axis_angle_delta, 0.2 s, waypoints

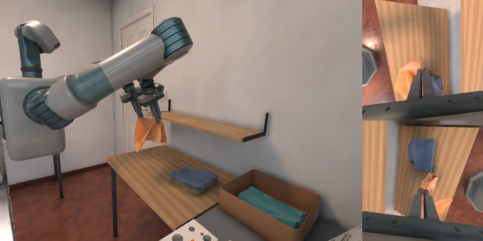R 543 -179 381, 41 7 -91, -91 4 -41, 7. L 552 10 380, 41 -3 -91, 91 -4 41, 4. Base. Camera -48 -915 564, 71 68 -19, 70 -71 4

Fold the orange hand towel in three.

right position: 0.1 -0.2 -0.1; rotation: 0.40 0.11 0.91 0.3; gripper: 0.6
left position: 0.1 -0.1 -0.1; rotation: 0.85 0.28 0.44 0.4
base: -1.2 0.7 1.9
